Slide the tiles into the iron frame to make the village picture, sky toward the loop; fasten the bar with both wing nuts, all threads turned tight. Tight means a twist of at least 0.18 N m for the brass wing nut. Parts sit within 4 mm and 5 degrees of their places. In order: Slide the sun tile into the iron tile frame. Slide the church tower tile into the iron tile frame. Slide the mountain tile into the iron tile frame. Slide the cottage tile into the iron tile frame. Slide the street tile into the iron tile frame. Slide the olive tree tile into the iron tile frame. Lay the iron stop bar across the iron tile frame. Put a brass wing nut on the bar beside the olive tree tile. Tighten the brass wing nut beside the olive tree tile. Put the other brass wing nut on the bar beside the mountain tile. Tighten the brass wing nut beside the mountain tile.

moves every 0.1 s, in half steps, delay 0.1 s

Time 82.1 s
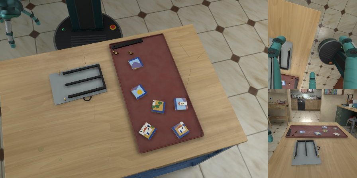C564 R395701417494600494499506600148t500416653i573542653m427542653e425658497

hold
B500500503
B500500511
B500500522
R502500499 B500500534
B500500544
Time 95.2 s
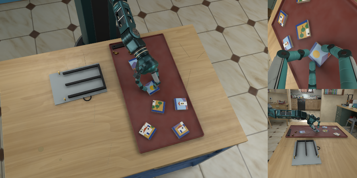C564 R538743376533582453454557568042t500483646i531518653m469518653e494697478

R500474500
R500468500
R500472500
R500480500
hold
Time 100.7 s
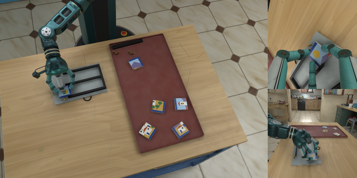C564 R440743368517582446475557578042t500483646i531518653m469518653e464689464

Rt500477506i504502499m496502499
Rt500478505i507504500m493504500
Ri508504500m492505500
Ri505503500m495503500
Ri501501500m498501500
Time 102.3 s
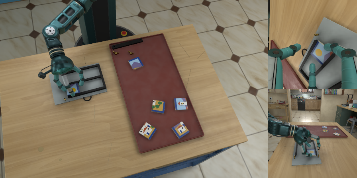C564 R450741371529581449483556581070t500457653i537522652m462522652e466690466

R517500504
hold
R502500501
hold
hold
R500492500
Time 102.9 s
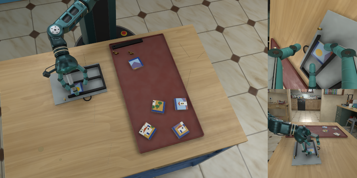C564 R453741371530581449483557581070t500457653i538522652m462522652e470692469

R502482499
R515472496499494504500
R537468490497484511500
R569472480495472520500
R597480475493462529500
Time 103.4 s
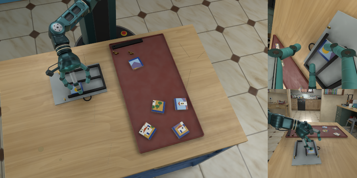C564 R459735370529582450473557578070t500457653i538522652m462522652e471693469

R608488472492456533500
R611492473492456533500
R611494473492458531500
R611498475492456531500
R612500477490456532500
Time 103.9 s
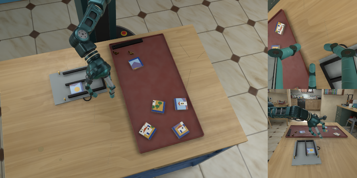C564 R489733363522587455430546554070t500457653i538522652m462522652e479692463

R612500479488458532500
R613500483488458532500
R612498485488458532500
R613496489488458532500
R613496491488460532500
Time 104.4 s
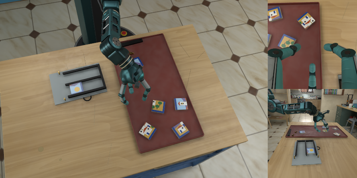C564 R519733358512587452404523516070t500457653i538522652m462522652e490688455

R611496492486460535500
R610498494484460535500
R611500498482460534500
R612504500482462534500
R607510505481462532500
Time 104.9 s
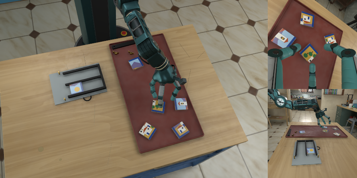C564 R550733356504582442403489477070t500457653i538522652m462522652e506681447

R596514510482464527500
R569512511486472518500
R543506507492482510500
R519502503497492505500
hold
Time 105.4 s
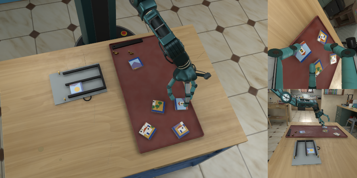C564 R570735357504575434416467457070t500457653i538522652m462522652e519674444

hold
R498500501499500498500
hold
hold
R499508498
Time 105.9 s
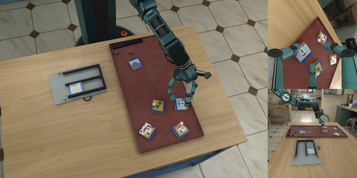C564 R570735357505574433416467457070t500457653i538522652m462522652e519674444

R499518498
R499526498501502502500
R499530498
R501524498
R500514500
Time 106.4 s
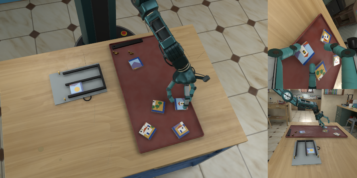C564 R570741357504574433416466458070t500457653i538522652m462522652e521671442

R500506500
hold
hold
hold
R500502500t500506500i495497500m505497500
R500504500t500512500i490494500m510494500
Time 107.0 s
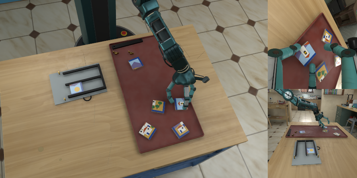C564 R570743357504574433416466458070t500457653i538522652m462522652e522669441

R500504500t500513500i490494500m510494500
Rt500506500i491495500m510494500
Rt500502500i496497500m499500500
Rt500505498i497498499m505497498
Rt500513496i489494496m514492495
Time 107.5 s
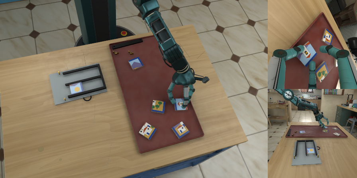C564 R570743357504574433416466458049t500467653i526515652m470517653e522668440

Rt500519493i482489491m523487490
Rt500522491i481489490m526485488
Ri488493493
Ri496498498
Ri501500501
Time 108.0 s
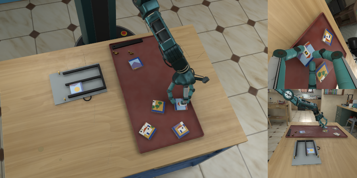C564 R570743357504574433416466458033t500467653i506504643m469518653e522668440

hold
hold
R500496500
R500488500
R499474498
R500466500
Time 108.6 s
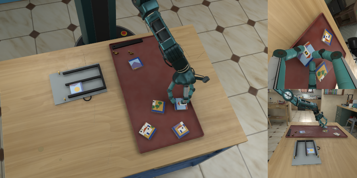C564 R570741357504575434416466457034t500468653i507504644m469518653e522669441

R500470500
R500480500
R500490500
hold
hold
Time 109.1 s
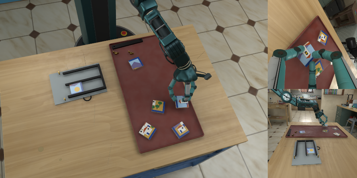C564 R570736357504575433416466458034t500468653i507504644m469518653e520673444

hold
R492494500500494500500
R480488503500486500500
R455484510500472500500
R432482518500458500500
R414492526502446499500
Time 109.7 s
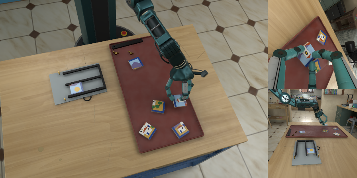C564 R565734358511575434421466448034t500468653i507504644m469518653e515677445

R404504529500440500500
R401504532500438500500
R400498536500438500500
R402500536500438500500
R404508535500440500500
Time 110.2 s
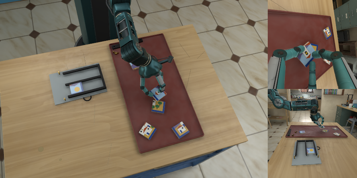C564 R541733367544574449460466415034t500468653i507504644m469518653e497682446

R421524531502452499500
R444538525502466501500
R469540514501482502500
R489532505
R499520502
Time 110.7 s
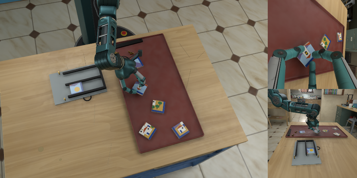C564 R523739374561574470494466406034t500468653i507504644m469518653e488677440

R500510500501500502500
hold
R500500500
hold
hold
Rt500519493i502501502m523486490
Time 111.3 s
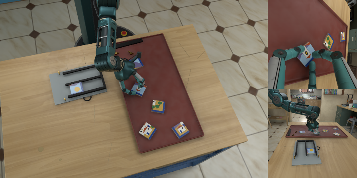C564 R523742375560574470495466406034t500468653i507504644m469518653e488677439

Rt500507497i513508506m512493495
Rt500494499i526515508m498501499
Rt500489500i527516507m493504500
Rt500489500m491505500
Rt500493500m494504500
Rt500498500
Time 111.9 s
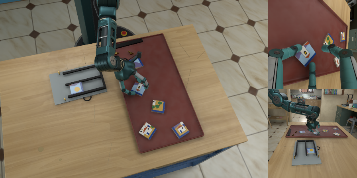C564 R523742375560574470495466406065t500458652i534520653m465520653e488677439

hold
Rt500501500
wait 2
R500492500
R500482500
R502468493500496506500
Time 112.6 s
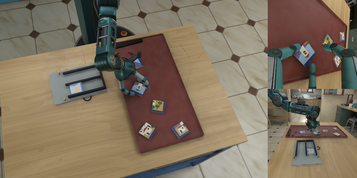C564 R523741375560574470495466406070t500457652i537521653m462522652e488677439

R506458484498492517500
R508464475494488534500
R509480471492484550500
R509496477488480559500
R507504488487480563500
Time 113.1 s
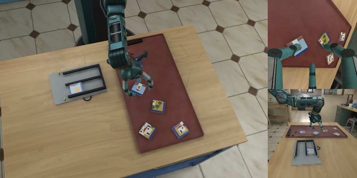C564 R524734369539588472516463408070t500457652i537521653m462522652e494673435

R505504497487482563500
R503500503487482561500
R499502513485482560500
R497508519485484553500
R497512519489488538500
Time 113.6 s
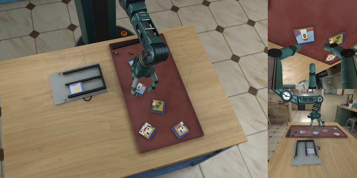C564 R523735370492592462551471419070t500457652i537521653m462522652e511671437

R496510517493494522500
R496506509497498511500
R499502502
hold
hold
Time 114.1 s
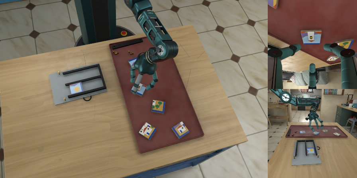C564 R522737372480588458558476422070t500457652i537521653m462522652e515673442

R501508502500498500500
R499516504
R500524506500498500500
R500528506500498500500
R499524504
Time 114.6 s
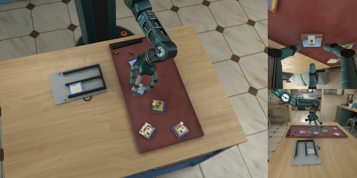C564 R522741373480588457559476423070t500457652i537521653m462522652e515674443

R500514500
hold
hold
hold
R500502500t500505500i495497499m505497500
R500504500t500511500i490494499m509495500
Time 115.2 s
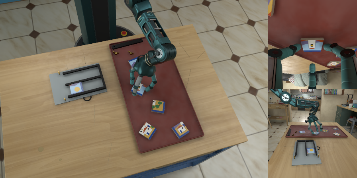C564 R522743373480588457560476423070t500457652i537521653m462522652e515674442

R500504500t500512500i489494500m510494500
R500504500t500511500i491495500m510494500
Rt500503499i495497498m505497499
Rt500510496i486492494m511494495
R500504500t500517493i477487489m517490491
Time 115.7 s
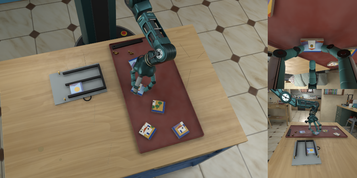C564 R522744373480588457560476423048t500466653i530517653m475515652e516673442

Ri476486489m516491492
Rm509495496
Rm502499499
Rm499500501
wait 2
R501496502
R501488502
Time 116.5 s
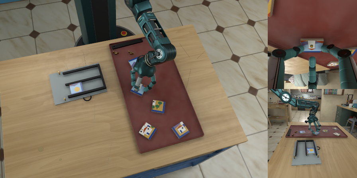C564 R522744373480588457560476423037t500466652i530517653m490506645e516673442

R500476500
R500468500
R499470498
R499480498
R500490500
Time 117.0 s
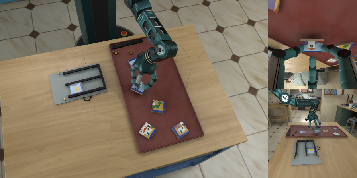C564 R522738373480588457560476423037t500466652i530517653m490506645e515675443

hold
hold
R486496495500496500500
R470490489500492500500
R444486484500486500500
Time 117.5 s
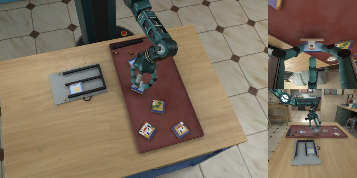C564 R521736373481588457561476424037t500466652i530517653m490506645e514676444

R418482480501480502500
R400486482500478500500
R393494486499476498500
R390502491500474500500
R388506492501474502500
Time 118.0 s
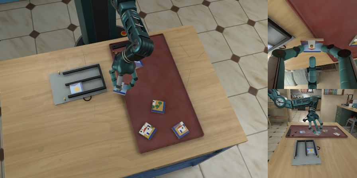C564 R499733368490589455573476436037t500466652i530517653m490506645e501682447

R386506492501474502500
R386502492499472502500
R387494494498472501500
R387490496500474500500
R388492498500474500500
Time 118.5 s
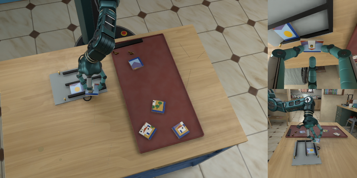C564 R468734366502589454587476458037t500466652i530517653m490506645e486686451

R390498498498472501500
R396508496499474502500
R404516498499478502500
R430516500500484500500
R459510500500490500500
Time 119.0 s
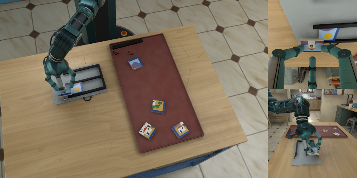C564 R439735366513589455595476480037t500466652i530517653m490506645e471683450

R484504500
R496500501
hold
hold
R501508502
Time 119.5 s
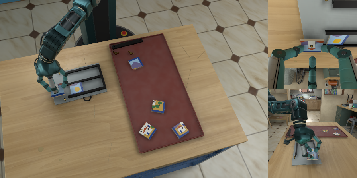C564 R433736366515589456596476485037t500466652i530517653m490506645e468681449

R501518504
R503526503
R503528503500502500500
R505522503
R507514502
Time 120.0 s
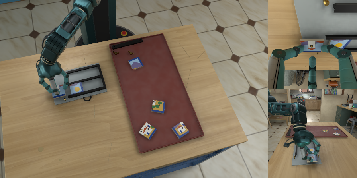C564 R434741366514589456596476484037t500466652i530517653m490506645e468682450

R511508503
R516502506
R520500507
R527500508
R525500508
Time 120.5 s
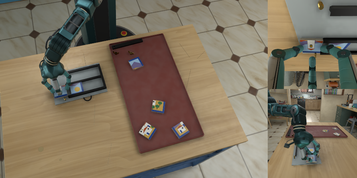C564 R436743367514588456596477484037t500464653i528516652m490506645e470684451

R518500506
R511500503
R507500502
hold
hold
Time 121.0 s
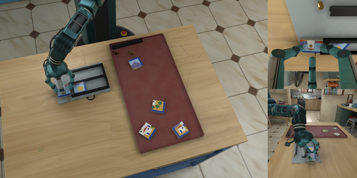C564 R439743368514589456596477484037t500464653i528516652m490506645e472685453

R502500499
R498500499
R491500496
R484498496
R485490498
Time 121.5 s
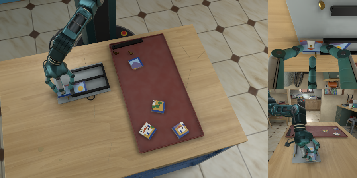C564 R439743368514589456596477484037t500464653i528516652m490506645e471684452

R491482498
R498480499
R500486500
hold
hold
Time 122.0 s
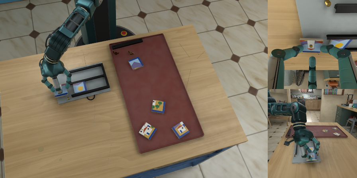C564 R436740367514589456596476484037t500464653i528516652m490506645e470683451

hold
R506504500500498500500
R510508499500496500500
R511514501
R509516504
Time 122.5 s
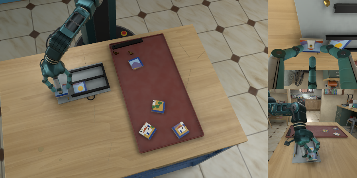C564 R437741367515589456596476485037t500464653i528516652m490506645e470684451

R512510505
R514504505
R518500506
R527500509
R527500509
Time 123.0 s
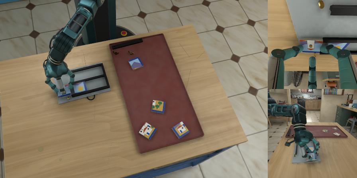C564 R440743368515589456596477485037t500464653i528516652m490506645e472685453

R520502507
R511500503
hold
hold
R502500499
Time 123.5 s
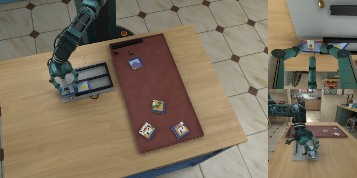C564 R444743369515589456596477486037t500464653i528516652m490506645e474687455

R498500499
R489498497
R482496494
R484488496
R494480500
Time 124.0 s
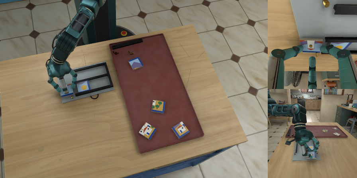C564 R442743369515589456596476486037t500464653i528516652m490506645e473685453

R498480501
R500488500
hold
hold
hold
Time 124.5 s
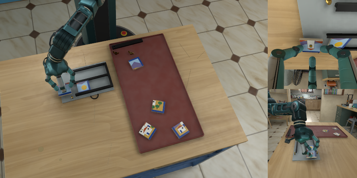C564 R441739368515589456596476485037t500464653i528516652m490506645e472685453

R507506502500498500500
R512514505
R511518503
R507518504
R509510504
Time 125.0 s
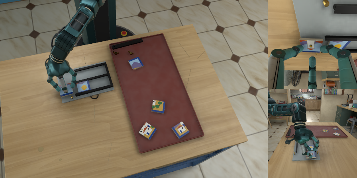C564 R442742369516589456596476486037t500464653i528516652m490506645e473686454

R514504505
R520498507
R527500509
R525502508
R518500506
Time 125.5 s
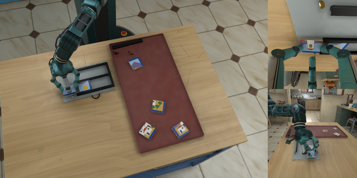C564 R446743370515589456596477486037t500464653i528516652m490506645e475688456

R511500503
hold
hold
hold
R504500501498500501500
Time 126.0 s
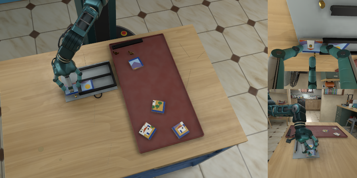C564 R448743371515589456596477487037t500464653i528516652m490506645e476688457

R502500499499502502500
R497500497497502505500
R494500493498502507500
R495502495
R498502499499502502500
